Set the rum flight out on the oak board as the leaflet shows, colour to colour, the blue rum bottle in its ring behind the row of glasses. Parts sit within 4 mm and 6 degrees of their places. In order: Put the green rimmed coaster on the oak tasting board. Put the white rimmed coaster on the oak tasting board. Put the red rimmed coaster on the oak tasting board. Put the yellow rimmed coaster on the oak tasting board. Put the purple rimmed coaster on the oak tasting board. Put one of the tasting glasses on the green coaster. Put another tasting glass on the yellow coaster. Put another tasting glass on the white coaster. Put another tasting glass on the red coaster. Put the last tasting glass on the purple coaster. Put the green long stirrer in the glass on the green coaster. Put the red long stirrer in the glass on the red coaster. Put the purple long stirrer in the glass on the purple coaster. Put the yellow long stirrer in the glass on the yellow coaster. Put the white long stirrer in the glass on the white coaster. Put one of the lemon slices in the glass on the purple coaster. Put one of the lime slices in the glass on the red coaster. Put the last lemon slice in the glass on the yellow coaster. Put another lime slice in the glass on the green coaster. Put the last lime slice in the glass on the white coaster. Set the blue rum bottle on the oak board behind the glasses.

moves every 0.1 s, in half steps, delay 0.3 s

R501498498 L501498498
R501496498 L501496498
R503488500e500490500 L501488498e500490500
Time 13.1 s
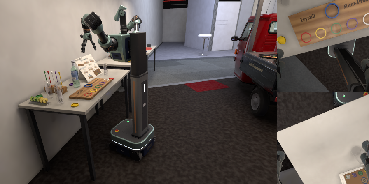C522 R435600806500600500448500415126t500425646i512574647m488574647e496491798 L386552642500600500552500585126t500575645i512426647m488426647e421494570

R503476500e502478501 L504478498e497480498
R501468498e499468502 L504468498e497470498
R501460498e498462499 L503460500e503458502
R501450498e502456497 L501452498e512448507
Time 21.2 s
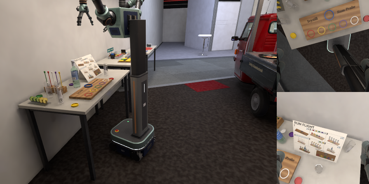C522 R397516791428569495489496599126t500425646i512574647m488574647e505431792 L386497642500600500552500585126t500575645i512426647m488426647e421439570

R504498498498502499500
hold
hold
hold
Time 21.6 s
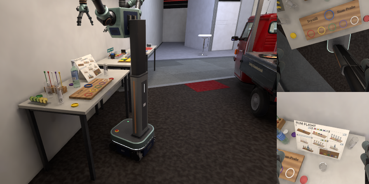C522 R398517791429570495492500600126t500425646i512574647m488574647e505431791 L386497642500600500552500585126t500575645i512426647m488426647e421439570

hold
R504498498
R507496498
hold
hold
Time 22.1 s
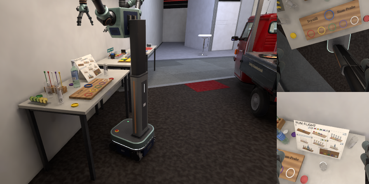C522 R398517791429571495493500600126t500425646i512574647m488574647e505431791 L386497642500600500552500585126t500575645i512426647m488426647e421439570

hold
hold
hold
L504498501503498500500
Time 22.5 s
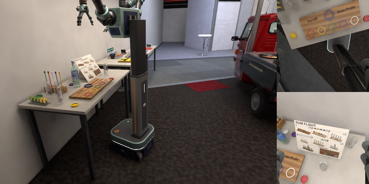C522 R398517790429571495493500600126t500425646i512574647m488574647e506431792 L386497642500600500552500585126t500575645i512426647m488426647e421439570

L505500507504494498500
L506502515505490497500
L507502523509486495500
L511500531515480491500
L512500540519476489500
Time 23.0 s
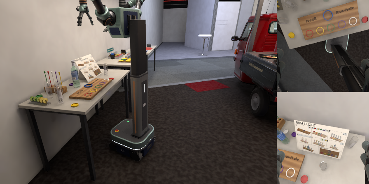C522 R398517790429571495493500600126t500425646i512574647m488574647e506431792 L387498643502600502549497587126t500575645i512426647m488426647e421438571

L510502546520470488500
L509500553521464483500
L510496561524458478500
L508492567526452477500
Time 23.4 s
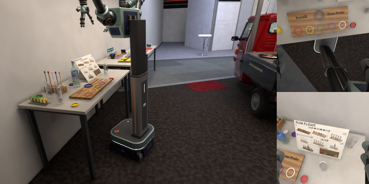C522 R398517790429571495493500600126t500425646i512574647m488574647e506431792 L389498652508598515531483593126t500575645i512426647m488426647e420436572

L503488571527446473500
L495484575527440468500
L489482575529436467500
L479480575527432463500
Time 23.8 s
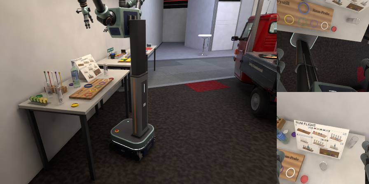C522 R398517791429571495493500600126t500425646i512574647m488574647e506431792 L390497667516592537492464593126t500575645i512426647m488426647e418432576

L469478575526426457500
L456476572527420453500
L444474568529414447500
L436472559530412439500
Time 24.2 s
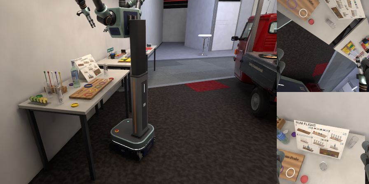C522 R398517790429571495493500600126t500425646i512574647m488574647e506431792 L385493684514578561438458567126t500575645i512426647m488426647e415427582

L429472546533412432500
L424470535534412427500
L422470522536414422500
L420476511537416417500
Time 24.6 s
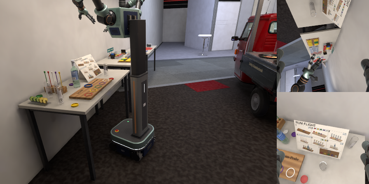C522 R398517791429571495493500600126t500425646i512574647m488574647e506431792 L370487698498559581401489505126t500575645i512426647m488426647e409426586

L418484502538418413500
L419492490538422416500
L421502481539422414500
L425514472537424414500
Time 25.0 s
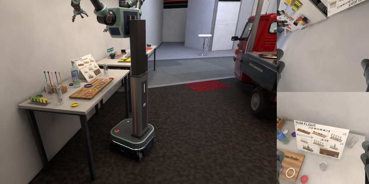C522 R398517790429571495493500600126t500425646i512574647m488574647e506431792 L352482702476545586429553453126t500575645i512426647m488426647e403427587

L432524464537424414500
L441534459536426419500
L450540456532428423500
L460546454531430425500
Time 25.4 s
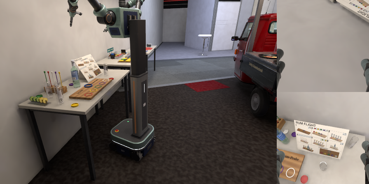C522 R398517790429571495493500600126t500425646i512574647m488574647e506431792 L334485697456544578509589455126t500575645i512426647m488426647e397430587

L472550455527434430500
L480552457525436433500
L488548460521442440500
L497546465518446445500
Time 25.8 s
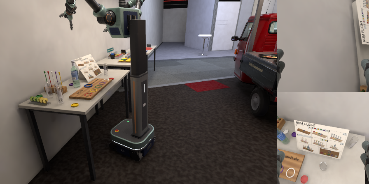C522 R398517790429571495493500600126t500425646i512574647m488574647e506431792 L324496687447556563570571497126t500575645i512426647m488426647e393434585

L503544467515450448500
L508540471513454454500
L513536474511460460500
L513530477509466466500
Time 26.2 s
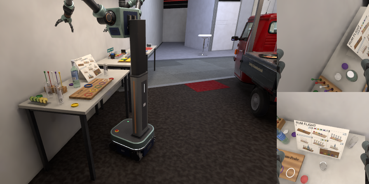C522 R398517790429571495493500600126t500425646i512574647m488574647e506431792 L323507679450570551586533538126t500575645i512426647m488426647e390436586

L512524481507472472500
L511518486504476478500
L510512490504482485500
L508506493502490491500
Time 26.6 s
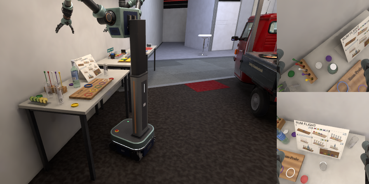C522 R398517790429571495493500600126t500425646i512574647m488574647e506431792 L325515674458579544578507562126t500575645i512426647m488426647e388438585

L505502497
hold
hold
hold
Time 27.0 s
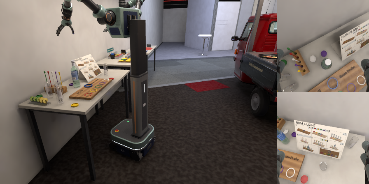C522 R398517790429571495493500600126t500425646i512574647m488574647e506431792 L326517673460582542572500569126t500575645i512426647m488426647e387439585

hold
L505498497
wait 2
L504496498
hold
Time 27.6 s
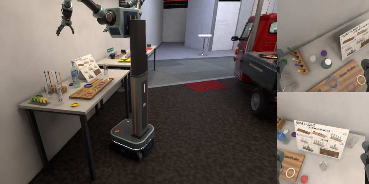C522 R398517790429571495493500600126t500425646i512574647m488574647e506431792 L326517673460582542573500569126t500575645i512426647m488426647e387439584

Lt500499500i500501500m500501500
R503482502502498504500 L500488497503500502500t500491500i500509500m500509500
R502454507505496509500 L492472497504502508500t500488500i500512500m500512500
R503434510509496515500 L489458494506502512500t500489500i500511500m500511500
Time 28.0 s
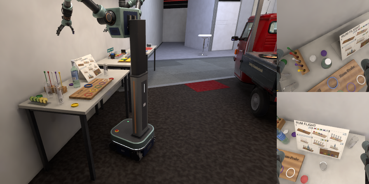C522 R398517790429571495493500600126t500425646i512574647m488574647e506431792 L327516673460582542573500569126t500575646i512426647m488426647e387439585

R506428512510498516500 L491452493507502513500t500491500i500511500m500511500
R509426512512498517500 L491452495509502515500t500493500i500511500m500511500
R507428511512496517500 L489454494508502516500t500494500i500511500m500511500
R506430512512496517500 L487458495506502515500t500494500i500511500m500511500
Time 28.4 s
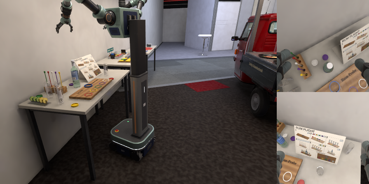C522 R398504793423564497490493599126t500425646i512574647m488574647e516435792 L324509672455577546573503568105t500562646i512440647m488440647e389445578

R507432513512498517500 L487462495507504513500t500494500i500511500m500511500
R510442513510498516500 L489472494506502512500t500493500i500504500m500504500
R511450511510498513500 L491484495504502508500t500492500i500504500m500504500
R511462511508500509500 L492500494501502506500t500491500i500503500m500503500
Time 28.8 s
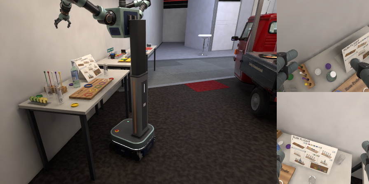C522 R399489796416554501490483598126t500425646i512574647m488574647e527444794 L321500672448569551574507566085t500554646i512453647m488453647e389455572

R510478513507500508500 L494516495t500501500i500502500m500502500
R506500515 L494528495499500502500t500494499i500509499m500509499
R502520520503502500500 L494538495496500499500t500498500i500502500m500502500
R501536521501502496500 L494546495495500496500t500496500
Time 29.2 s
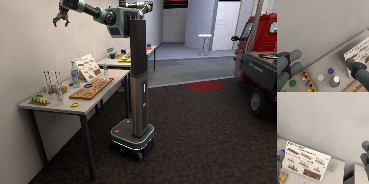C522 R401481799412547503490476597126t500425646i512574647m488574647e532457798 L318499671446566553575509566072t500546646i512457647m488457647e386466569

R504546518498502493500 L497548495t500498500e476580502
R502556517497504490500e484576523 L498552496497500495500e478612503
R502564517496506489500e482570519 L501554496497500495500i500499500m500499500e481602511
R503556512496506492500e490526510 L501546496497500495500e487572513
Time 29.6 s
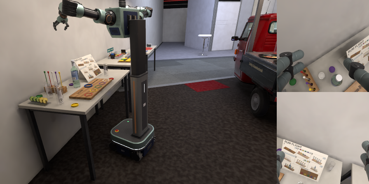C522 R401488803413549504491476597126t500425646i512574647m488574647e530472804 L317509670447568551575510565067t500544646i512460647m488460647e382479569

R504540508498504493500 L504534495e494548511
R506528505499504494500e501490498 L505522497497498498500e496536505
R508526503498502496500e490556510 L507520495e499532512
R505528504497502495500e476616514 L504522498498500499500
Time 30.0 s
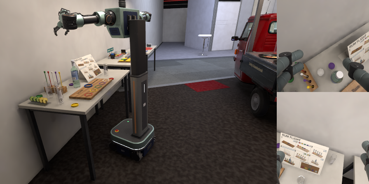C522 R400500806417555505493479598126t500425646i512574647m488574647e528478806 L316519670450571550576508565067t500543646i512459647m488459647e380496571

R504544508496506492500e470620509 L504532501498500496500
R501560511495508491500 L505542504497498495500
R501564508495510491500 L505542504497498495500
R501558506495510491500 L506536505498498496500
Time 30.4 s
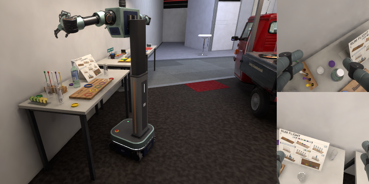C522 R400507808419558506495482598126t500425646i512574647m488574647e523497808 L317525670451573548576508565067t500543646i512459647m488459647e379502573

R502550504496510492500 L505530507500496497500
R502544504496510492500 L505522509
R499536504497512495500 L503514515500496500500
R495528503495512496500 L502508520502496501500
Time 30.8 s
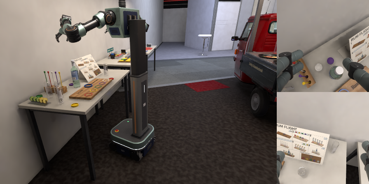C522 R400521810424564509500486599126t500425646i512574647m488574647e518514806 L317534672453575546575506566067t500543646i512459647m488459647e380519579

R490518503497512498500 L501502521504498501500
R487510500497512498500 L500494523504498501500
R487504497497512500500 L500488523504496501500
R487498497497512500500 L502484524505496504500
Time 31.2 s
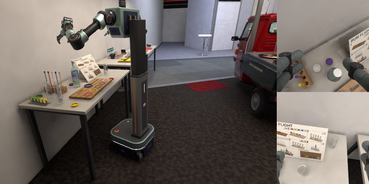C522 R398528811427566514509489599126t500425646i512574647m488574647e510528802 L317536676452574546573505568067t500543646i512459647m488459647e380531589

R487494497497512500500 L503480525505498504500
R485488496496510502500 L502476527506498502500
R484484495496510502500 L500472526506498502500
R482480494498510503500 L502470527505498504500
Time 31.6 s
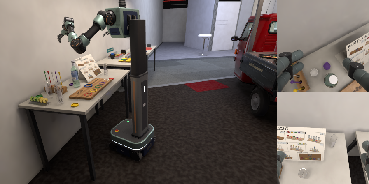C522 R394528811428567519517492598126t500425646i512574647m488574647e498539796 L317533682450572548572504570067t500543646i512459647m488459647e379540601

R482476491496510505500 L502466527505498504500
R485474490495508503500 L503464528506500502500
R486474489496508502500 L506466525506500502500
R486474489498508503500 L506464525508500503500
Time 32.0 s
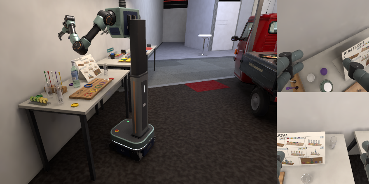C522 R390524810428566522525495597126t500425646i512574647m488574647e486544792 L316527688447569550570502571067t500543646i512459647m488459647e377545614

R487472487496506505500 L506466522
R487472487496506505500 L505468519505500504500
R493484492 L506478512
hold
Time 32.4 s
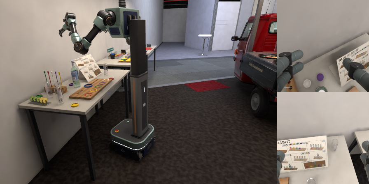C522 R386519808428565524530499595126t500425646i512574647m488574647e474546788 L317520694447566553571500571067t500543646i512459647m488459647e375546626

hold
hold
B500502497
B500510487
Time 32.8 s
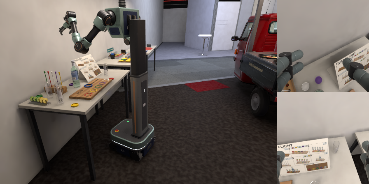C522 R385517807427564524532500595126t500425646i512574647m488574647e470546786 L317517696446564554570500571067t500543646i512459647m488459647e374546629

B501521472
B502533457
B502542445
B503549436
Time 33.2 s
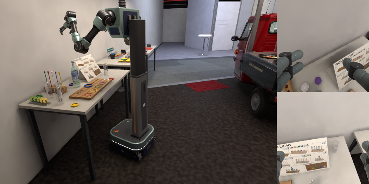C522 R389517808428564527535500594126t500425646i512574647m488574647e472546783 L317517700448564556573501568067t500543646i512459647m488459647e370546630

B504553430
B504553430
R503500505 B504551430
B503545439
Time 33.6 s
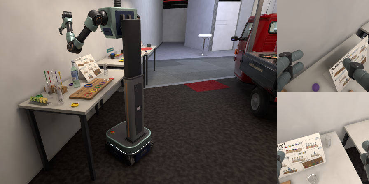C522 R401516804434564540552500586126t500425646i512574647m488574647e479546765 L311517711459564565584500554067t500543646i512459647m488459647e352546634

L506496505500500500500 B503540447
L506496499 B502529461
B501518475
B500507489
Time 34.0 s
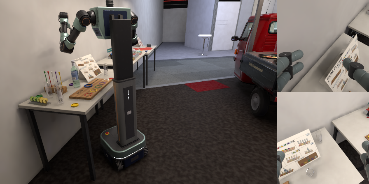C522 R414517800443564551567500574126t500425646i512574647m488574647e484546747 L307517726472565571593500537067t500543646i512459647m488459647e334546642

hold
hold
hold
hold
